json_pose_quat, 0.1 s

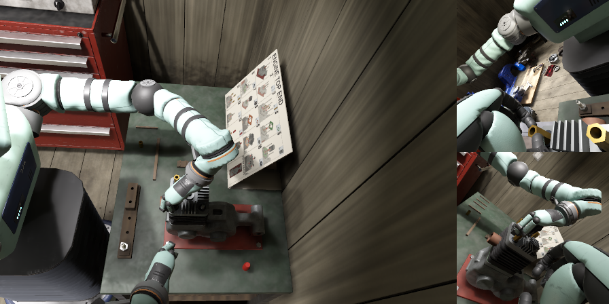R 475 -185 1082, 8 20 -98, 36 91 21, 14, tips 14 20 91, 14 58 92, 6 36 62. L 486 -36 1045, -4 -4 -100, 74 67 -5, 3, tips 16 -28 90, 15 -49 92, 6 -38 53. Base. Camera 511 -332 1797, 12 51 -85, 99 -2 13
{"right": {"position": [0.475, -0.185, 1.082], "rotation": [0.019, 0.189, 0.976, 0.105], "gripper": 0.014, "thumb": [0.014, 0.020, 0.091], "index": [0.014, 0.058, 0.092], "middle": [0.006, 0.036, 0.062]}, "left": {"position": [0.486, -0.036, 1.045], "rotation": [0.010, -0.403, -0.915, 0.024], "gripper": 0.003, "thumb": [0.016, -0.028, 0.090], "index": [0.015, -0.049, 0.092], "middle": [0.006, -0.038, 0.053]}, "base": [0.000, 0.000, 0.000]}

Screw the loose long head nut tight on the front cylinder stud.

{"right": {"position": [0.475, -0.185, 1.081]}, "left": {"position": [0.487, -0.035, 1.045], "rotation": [0.012, -0.403, -0.915, 0.024], "gripper": 0.002, "thumb": [0.015, -0.028, 0.090]}}
